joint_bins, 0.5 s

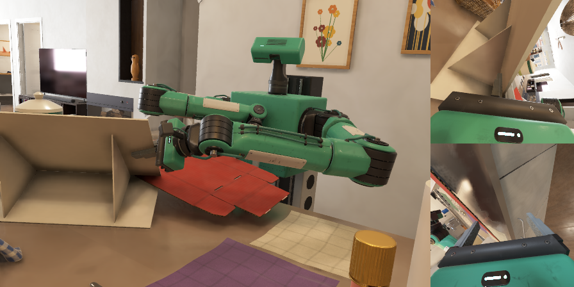R joints 99 0 -89 141 -127 99 39, 327 96 988, 61 37 -70, -74 -3 -67, 108. L joints 87 42 -79 82 134 -39 6, 753 105 1085, 35 -88 -31, -43 -45 78, 3. Torso joints 549. Base. Camera 1220 814 1286, -70 -68 -20, -70 71 6

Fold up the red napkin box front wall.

128 128 128 128 128 128 128 249 128 128 128 128 128 128 128 0 128 128 128 128
